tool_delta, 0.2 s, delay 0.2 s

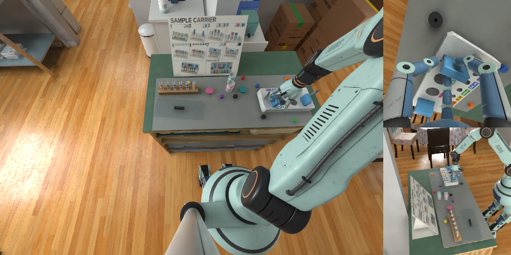R 462 593 378, 0 100 -1, -2 1 100, 34, tips 0 -25 147, 22 13 146, -22 13 147. Base. Camera 1493, 0 93 36, 100 0 0

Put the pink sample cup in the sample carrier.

R511507444500500500513t500493500i506503500m494503500 B500500500
